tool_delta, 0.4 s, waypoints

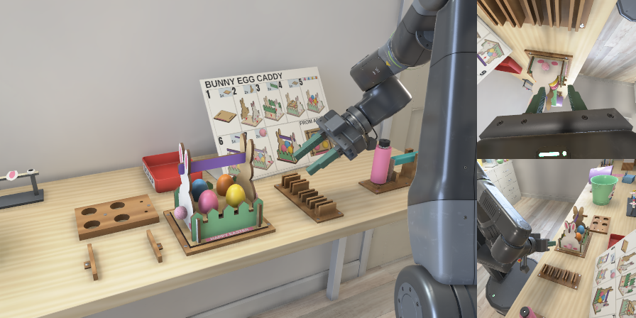R 150 343 772, -78 60 -18, 41 26 -87, 44. Base. Camera 1269, 0 40 92, 100 -1 0

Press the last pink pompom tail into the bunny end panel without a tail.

R500501498500500500500 B500500500
